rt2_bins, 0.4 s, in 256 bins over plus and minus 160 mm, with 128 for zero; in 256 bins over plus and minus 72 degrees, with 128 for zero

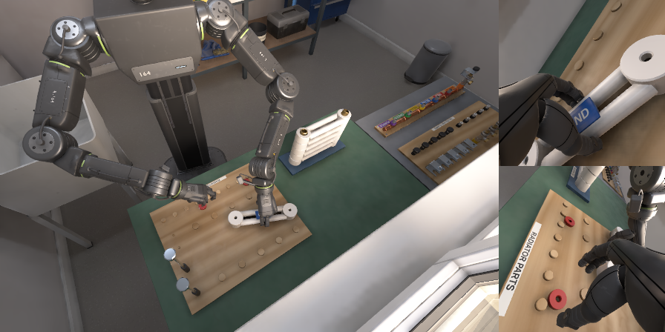R 475 -9 852, 0 2 -100, 15 99 2, 65, tips 12 0 105, 20 78 105, 5 78 105, -8 33 56, -17 33 50. L 595 183 809, -1 3 -100, -98 19 1, 46, tips 12 -11 105, 20 -69 105, 6 -69 105, -8 -36 47, -18 -35 43. Base. Camera 875 8 1642, -50 21 -84, 35 94 2

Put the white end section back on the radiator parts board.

0 128 128 128 128 128 128 47 128 128 128 128 128 128 128 128 128 128 128 128 128 128 128 128 128 127 128 128 128 102 126 149 132 129 117 129 129 116 130 128 128 128 128 128 128 128 128 128
